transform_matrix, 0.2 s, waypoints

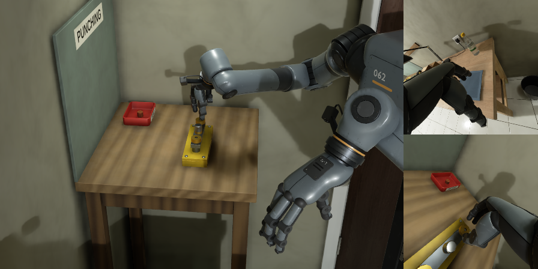R 322 -564 100, 0 -1 -100, -22 -98 1, 34, tips 17 21 123, 26 72 124, 6 72 125, -13 40 66. L 484 146 255, 0 0 -100, -100 0 0, 96, tips 17 13 122, 29 -106 123, 6 -107 125, -18 -107 121. Base. Camera 931 685 822, -38 -78 -50, -90 44 0
right matrix: 0.976 -0.218 0.005 0.322 -0.218 -0.976 -0.007 -0.564 0.006 0.006 -1.000 0.100; gripper: 0.034; thumb: 0.017 0.021 0.123; index: 0.026 0.072 0.124; middle: 0.006 0.072 0.125; ring: -0.013 0.040 0.066
left matrix: 0.000 -1.000 -0.002 0.484 -1.000 0.000 0.000 0.146 0.000 0.002 -1.000 0.255; gripper: 0.096; thumb: 0.017 0.013 0.122; index: 0.029 -0.106 0.123; middle: 0.006 -0.107 0.125; ring: -0.018 -0.107 0.121
base: 0.000 0.000 0.000

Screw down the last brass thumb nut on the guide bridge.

right matrix: 0.950 0.313 0.008 0.310 0.313 -0.950 0.001 -0.545 0.008 0.001 -1.000 0.164; gripper: 0.033; thumb: 0.017 0.022 0.123; index: 0.025 0.072 0.124; ring: -0.013 0.040 0.065
left matrix: 0.000 -1.000 -0.001 0.483 -1.000 0.000 0.000 0.147 0.000 0.001 -1.000 0.255
base: 0.000 0.000 -0.001
